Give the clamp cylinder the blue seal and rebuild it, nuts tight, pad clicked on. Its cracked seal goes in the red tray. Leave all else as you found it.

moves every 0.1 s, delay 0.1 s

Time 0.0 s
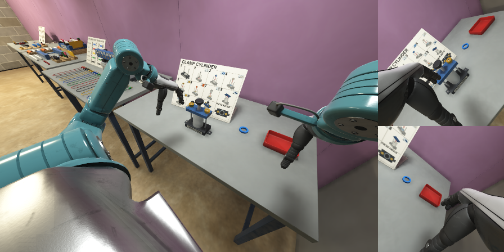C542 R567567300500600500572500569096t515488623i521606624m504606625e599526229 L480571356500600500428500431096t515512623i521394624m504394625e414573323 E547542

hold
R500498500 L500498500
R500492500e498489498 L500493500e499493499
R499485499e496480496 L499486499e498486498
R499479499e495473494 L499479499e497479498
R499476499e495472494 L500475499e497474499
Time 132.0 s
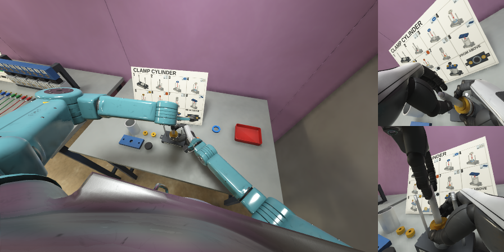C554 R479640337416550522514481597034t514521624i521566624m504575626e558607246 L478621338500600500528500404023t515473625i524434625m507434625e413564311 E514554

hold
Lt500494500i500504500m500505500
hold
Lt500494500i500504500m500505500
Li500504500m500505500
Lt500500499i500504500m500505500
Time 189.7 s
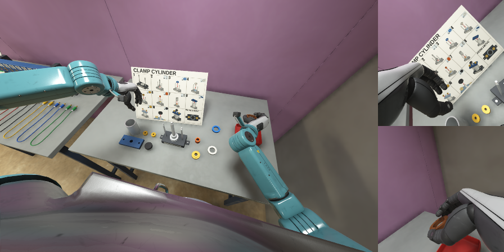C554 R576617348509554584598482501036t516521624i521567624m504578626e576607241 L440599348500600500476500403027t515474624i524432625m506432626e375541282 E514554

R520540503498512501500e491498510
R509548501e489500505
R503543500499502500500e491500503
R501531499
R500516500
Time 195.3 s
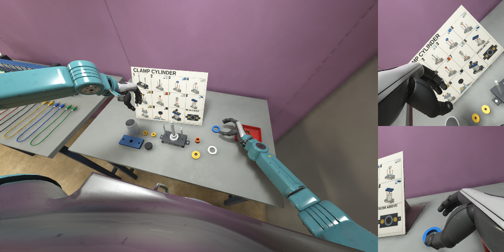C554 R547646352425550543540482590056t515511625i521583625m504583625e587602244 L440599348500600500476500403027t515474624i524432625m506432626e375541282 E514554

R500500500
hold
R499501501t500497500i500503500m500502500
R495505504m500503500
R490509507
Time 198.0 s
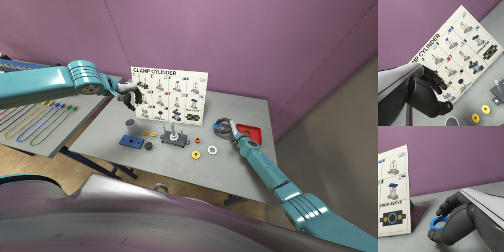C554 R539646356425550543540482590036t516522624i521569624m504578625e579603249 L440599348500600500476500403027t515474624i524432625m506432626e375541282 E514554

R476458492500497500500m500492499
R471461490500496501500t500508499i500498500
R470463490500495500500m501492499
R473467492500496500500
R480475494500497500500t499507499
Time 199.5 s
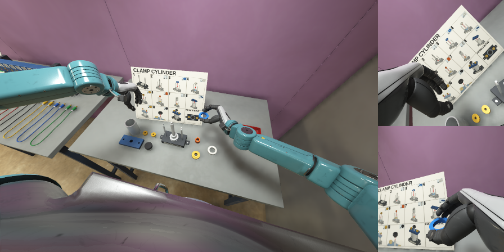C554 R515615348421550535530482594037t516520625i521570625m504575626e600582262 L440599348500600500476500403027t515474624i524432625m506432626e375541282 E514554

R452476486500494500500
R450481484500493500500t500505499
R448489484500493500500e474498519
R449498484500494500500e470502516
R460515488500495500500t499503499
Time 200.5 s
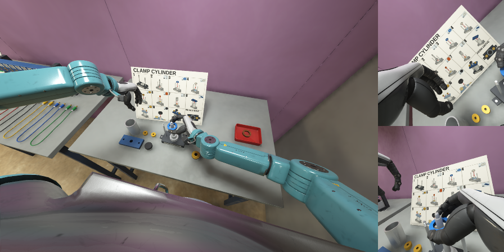C554 R479624337416550522515482597037t516520625i521569625m504576626e578589268 L440599348500600500476500403027t515474624i524432625m506432626e375541282 E514554

R500538500
R500529499t500506499
R501515499t499505499
R501505500i500501500
Rm501495499
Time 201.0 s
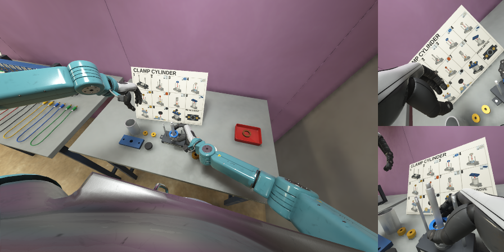C554 R479639337416550522515482597037t516520625i521568625m503577626e569599259 L440599348500600500476500403027t515474624i524432625m506432626e375541282 E514554

hold
hold
R500504501
R500508502
R499510501
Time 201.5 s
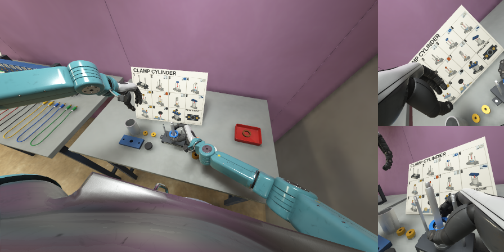C554 R479640337416550522515482597038t516519625i521569625m504577626e569600259 L440599348500600500476500403027t515474624i524432625m506432626e375541282 E514554

R500509501
R500509500
R500509500
R500506500
hold
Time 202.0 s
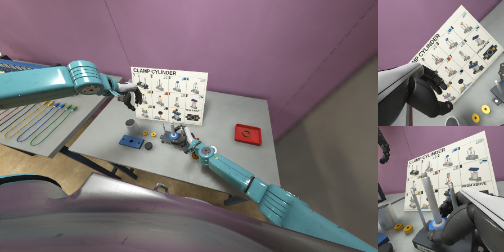C554 R479645337416550522515482597038t516519625i521569625m504577626e563603255 L440599348500600500476500403027t515474624i524432625m506432626e375541282 E514554

R500500500
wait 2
Rt500503500m500497500
Rt500499500m500499500
Ri500501500m500501500
Rt500498500i500502500m500502500
Rt500498500i500503500m500502500
Rt500497500i500504500m500503500
Rt499493500i500512500m500507499
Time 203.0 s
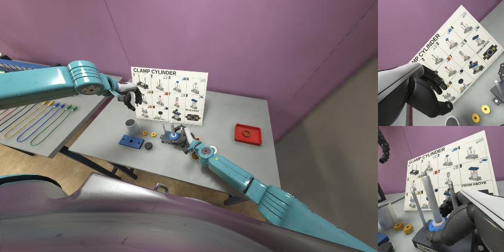C554 R479645337416550522515482597043t516517625i521571625m504579626e563603254 L440599348500600500476500403027t515474624i524432625m506432626e375541282 E514554

Rt499491500i500513500m500508499
Ri500510500m500505499
Rm500501500
Rm500499500
hold
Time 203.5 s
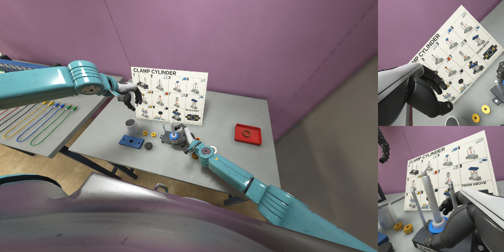C554 R479645337416550522515482597063t515508625i521585625m504587626e563603254 L440599348500600500476500403027t515474624i524432625m506432626e375541282 E514554

R507499498
R519498495
R531496492
R538494490
R543494488
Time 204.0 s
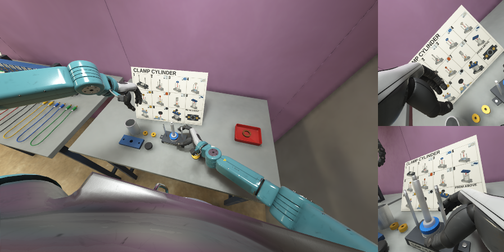C554 R488643335416550522515482597063t515507625i521585625m504586626e571603253 L440599348500600500476500403027t515474624i524432625m506432626e375541282 E514554

R547495486
R550496484
R552497484
R551498483
R551499483
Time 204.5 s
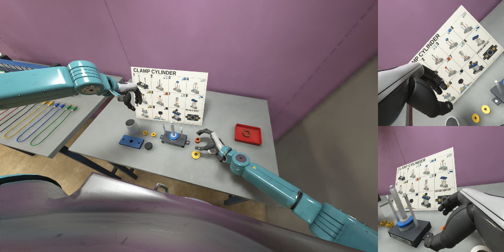C554 R514641327416550522515482597063t515507625i521585625m504586626e592600242 L440599348500600500476500403027t515474624i524432625m506432626e375541282 E514554

R551500484
R550502484
R539507487e504502472
R521516493e489510482
R506518498e484511492
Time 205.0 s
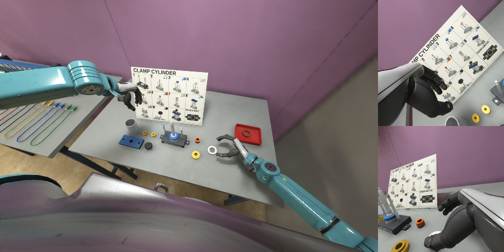C554 R538643320416550522515482597063t515507625i521585625m504586626e602598226 L440599348500600500476500403027t515474624i524432625m506432626e375541282 E514554

R500510500e491506498
Re498501500
hold
hold
R494505502
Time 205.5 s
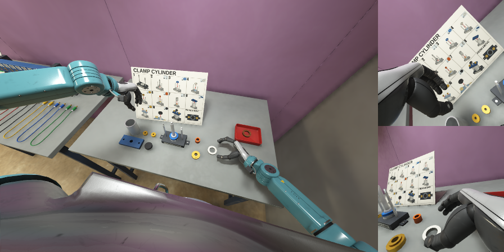C554 R538647319416550522515482597063t515507625i521585625m504586626e598601223 L440599348500600500476500403027t515474624i524432625m506432626e375541282 E514554

R487509504
R483512505
R485514504
R490514503
R494512502
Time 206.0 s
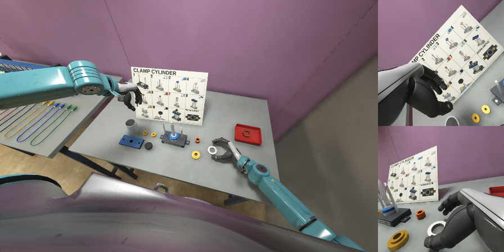C554 R532652321416550522515482597063t515507625i521585625m504586626e592604226 L440599348500600500476500403027t515474624i524432625m506432626e375541282 E514554

R498507501
hold
R500502499
Rt496500499
hold
Rt497504500i500494500m500494500
Rt497510500i500489500m500489500
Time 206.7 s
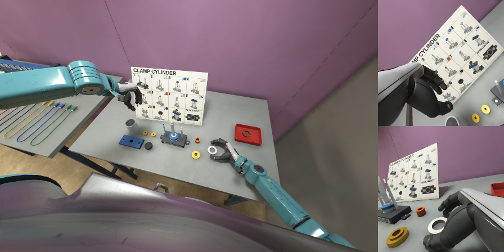C554 R531655322416549522515482597062t518508624i521585625m504586626e588606227 L440599348500600500476500403027t515474624i524432625m506432626e375541282 E514554

Rt497513500i500488500m500488500
Ri500495500m500494500
Rt498503500i500496500m500496500
Rt498500500i500499500m500498499
Rt498504499i500496499m500496499
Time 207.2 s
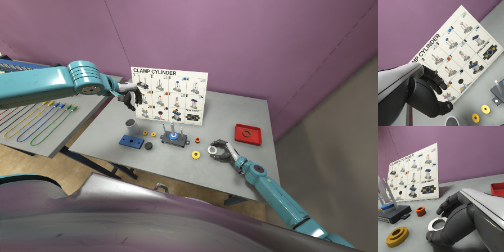C554 R531655321416550522515482597042t517517625i521573625m504576626e588606226 L440599348500600500476500403027t515474624i524432625m506432626e375541282 E514554

Rt499508499i500495499
R500495500m500496499
R500486500t499510498i500495499m500493498
R498473502t499508499
R494462503t499504500i500500501m500493499
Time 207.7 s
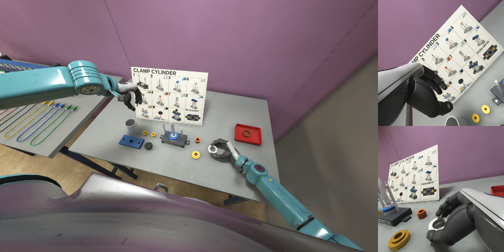C554 R531651321416550522515482597036t517520624i521566624m504576626e591605226 L440599348500600500476500403027t515474624i524432625m506432626e375541282 E514554

R488457504i500501501
R481457506t499507499m501493499
R476459507t499509498i500499499
R474461508t499510498i500497499m501492498
R477467507t499508499i500498500
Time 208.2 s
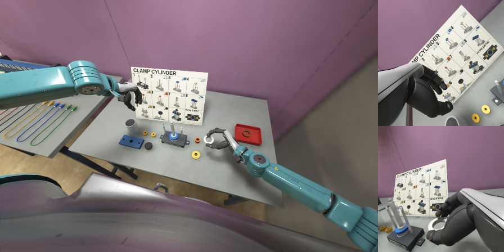C554 R522629324416550522515482597037t517519624i521566624m504576626e607591240 L440599348500600500476500403027t515474624i524432625m506432626e375541282 E514554

R482474505t499510499i500498500m500491498
R489484503
R495493501t499506499i500501500m500493498
Rt499504500i500503501
hold
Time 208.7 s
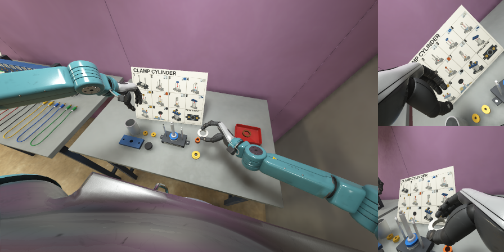C554 R516620326416550522515482597036t517519625i521565624m504575626e608583250 L440599348500600500476500403027t515474624i524432625m506432626e375541282 E514554

Rt499505499
R498499501t499505499i500501500m500494499
R490492503i500501500m500495499
R480484507
R470476510t500506499m501494499e487486532
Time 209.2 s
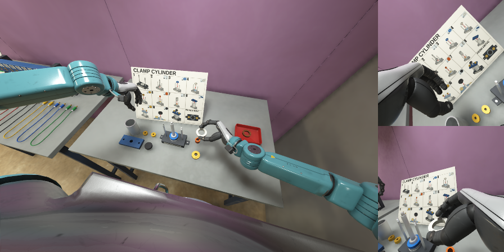C554 R513617327416550522515482597038t516517625i521567625m503575626e608583252 L440599348500600500476500403027t515474624i524432625m506432626e375541282 E514554

R462472512
R457475514
R453482515
R451492515e459499530
R454502515t500507499i500499499
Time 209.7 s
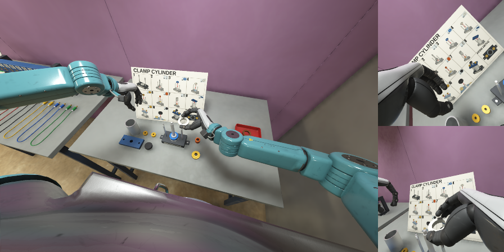C554 R491606334416550522515482597038t517517624i521568625m504575626e595579269 L440599348500600500476500403027t515474624i524432625m506432626e375541282 E514554

R468520510t500508499i500498499
R483536505t500509499m500493498
R495544501t500510499i500498500e482526485
R500544500t500511499i500498500m500492498e484524483
R500544500t500512499i499497500m500491498e483525480
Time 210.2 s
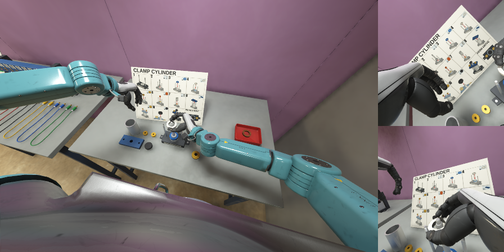C554 R479621338416550522515482597036t517519624i521565624m504575626e579587271 L440599348500600500476500403027t515474624i524432625m506432626e375541282 E514554

R500543500t499510499i500499500m500492498e481525479
R500535499t499507499i500501500e482521481
R501525499t498505499i500503500m501493498e484517482
R501514499t498504499i500503500e490510488
R501505500t498503499i500503500e496504495
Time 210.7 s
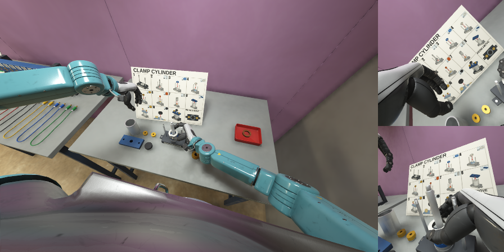C554 R479639337416550522515482597037t517518625i521565624m503575626e570598261 L440599348500600500476500403027t515474624i524432625m506432626e375541282 E514554

Ri500502501e499500500
Rt500506499
Rt500507499i500499500
R500502500
R500505501
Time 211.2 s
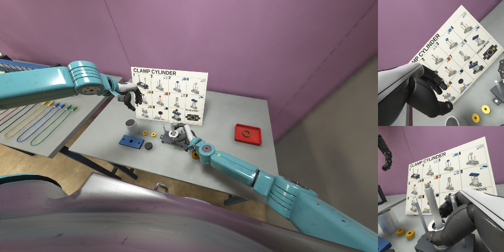C554 R479639337416550522515482597038t517517624i521567625m504574626e569599260 L440599348500600500476500403027t515474624i524432625m506432626e375541282 E514554

R500508501t500507499
R500509501
R501506501
R500503500
hold
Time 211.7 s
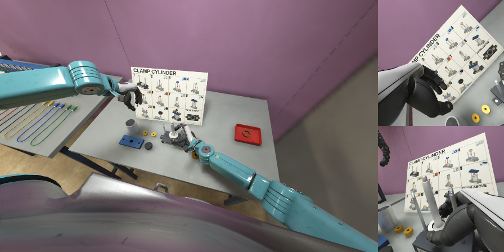C554 R479643338416550522515482597038t517517624i521567625m504574626e565601257 L440599348500600500476500403027t515474624i524432625m506432626e375541282 E514554

hold
Rt499505500m500496499
Rt500502500m500498500
Rt500499500i500501500m500501500
Rt500499500i500502500m500501500
Rt500498500i500503500m500502500
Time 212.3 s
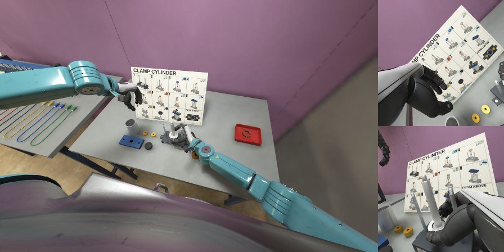C554 R479643338416550522515482597040t517516625i521567625m504576626e565601257 L440599348500600500476500403027t515474624i524432625m506432626e375541282 E514554

Rt500498500i500503500m500502500
Rt500495500i500508501m500505500
Rt499490500i500515501m500510500
Rt498493499i500514500m500508499
Rt498497500
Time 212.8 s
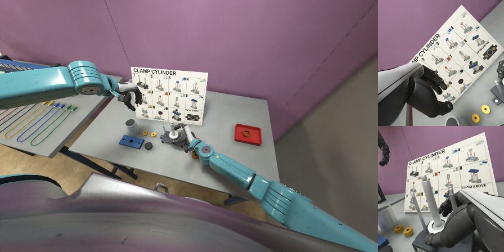C554 R479643338416550522515482597058t517509625i521580626m504583626e565601257 L440599348500600500476500403027t515474624i524432625m506432626e375541282 E514554

Rt499500500
Ri500501500
R502500499
R512498496
R524497493
R534495491
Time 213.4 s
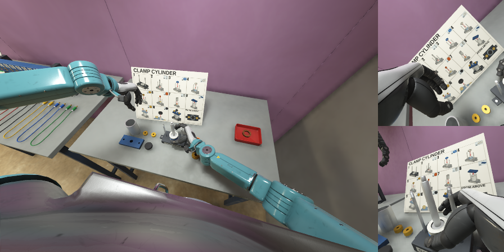C554 R481643337416550522515482597063t515507624i521586625m504586625e568601256 L440599348500600500476500403027t515474624i524432625m506432626e375541282 E514554

R539494489
R541494483
R541495475
R538496467
R533498462
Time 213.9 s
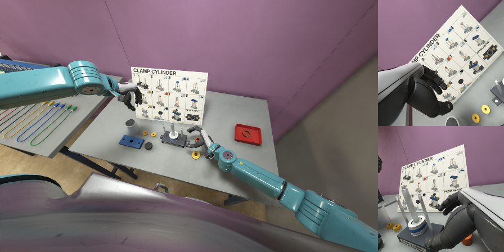C554 R501640329416550522515482597063t515507624i521586625m504586625e588599248 L440599348500600500476500403027t515474624i524432625m506432626e375541282 E514554

R529504462501499500500
R525510467
R516517480
R506520492
R500515499
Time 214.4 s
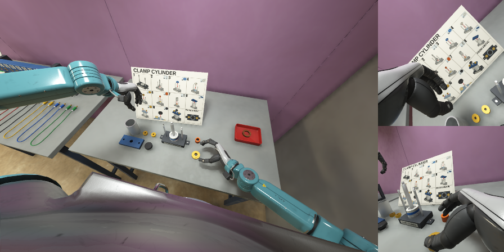C554 R516643313416550522514481597063t515507624i521586625m504586625e597601227 L440599348500600500476500403027t515474624i524432625m506432626e375541282 E514554

hold
hold
hold
R500500500
R497502501t500501500i500499500
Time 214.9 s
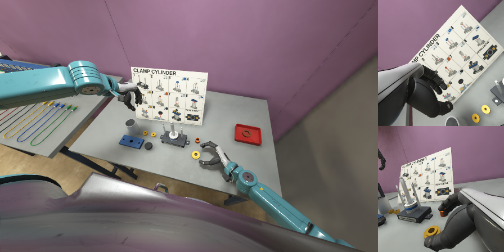C554 R516647312416550522514481597063t515507624i521586625m504586625e592604223 L440599348500600500476500403027t515474624i524432625m506432626e375541282 E514554

R491507502t500505500i500496500m500498500
R486511504t500502500i500497500
R484515505t500502500
R487515504t500506500i500496500m500497500
R492513502t500501500i500500501m500498500
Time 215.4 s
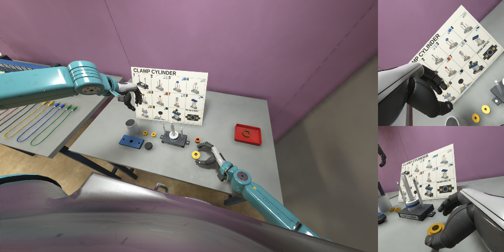C554 R511651314416550522514481597058t515510624i521583625m504584625e584608223 L440599348500600500476500403027t515474624i524432625m506432626e375541282 E514554

R497509500t500499500i500501500
R499505500
hold
Rt497497500
hold
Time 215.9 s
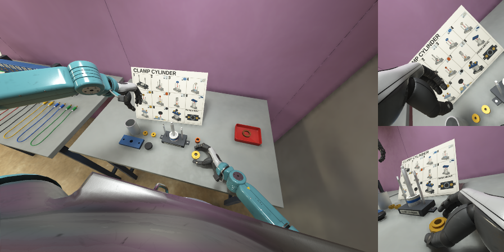C554 R509655314416550522514481597055t518512625i521583625m504583625e578610222 L440599348500600500476500403027t515474624i524432625m506432626e375541282 E514554

Rt496501500i500497500m500497500
Rt497508500i500491500m500492500
Rt497503500i500495500m500495500
Rt498506499i500497500m500499500
Rt498513498i500493499m500496499
Rt499521496i500488498m500493499
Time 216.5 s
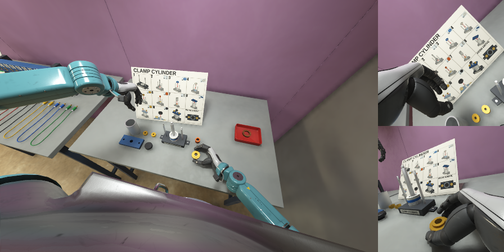C554 R509655314416550522514482597045t518517625i521576625m504577625e578610222 L440599348500600500476500403027t515474624i524432625m506432626e375541282 E514554

R500498500t500519496i500488498
R500488501t500517496i500490498m500490498
R500474502t500513497i499496499m501488497
R500458501501500500500t499510498i500500501m501486497
R500449499t499511497
